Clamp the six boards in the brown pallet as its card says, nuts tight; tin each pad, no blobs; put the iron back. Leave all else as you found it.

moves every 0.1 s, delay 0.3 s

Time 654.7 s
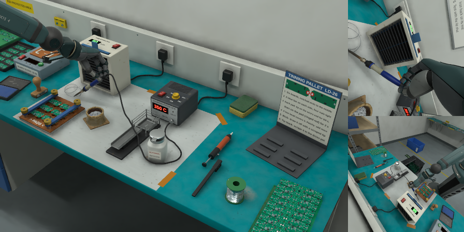C536 R438695572544589485544493590006t516535624i523557625m506556625e346598511

R501503501
R501502500
Rt502515495i499490496
R500500499
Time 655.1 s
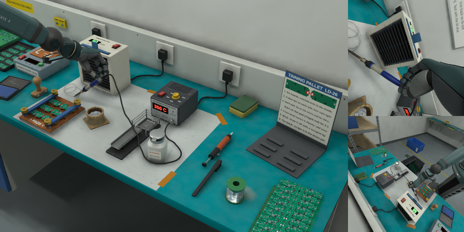C536 R439696572544589486544493590006t516535624i523557625m506556625e347599511

R500500500
hold
hold
hold
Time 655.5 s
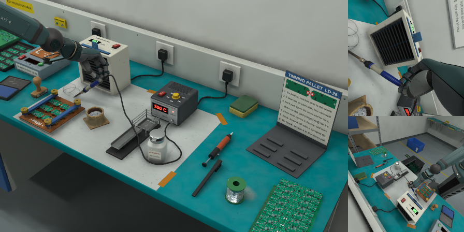C536 R439696572544589485544493590006t516535624i524556625m506556625e347599511

hold
R500497498
R500494497
R500495498
